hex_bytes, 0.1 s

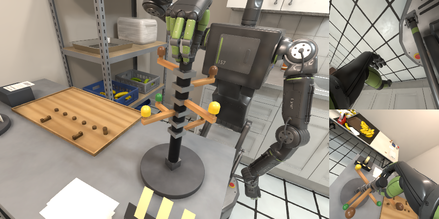R 59 86 394, -2 100 -1, -55 -2 -84, 35, tips 14 20 124, 24 70 125, 6 71 126, -9 40 58, -22 41 52. L 573 866 621, 57 49 65, -2 -79 61, 50, tips 15 -14 125, 21 -79 126, 4 -80 125, -12 -80 122, -28 -82 109. Base. Camera 1327, 4 51 86, 100 -7 0

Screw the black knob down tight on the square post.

7F98007FA7FE7EC5B58878008107FF8008008008008008008057EF80F7FC7FA8248008008008008008007B9800800800800800800800800800800800800800800800800800800
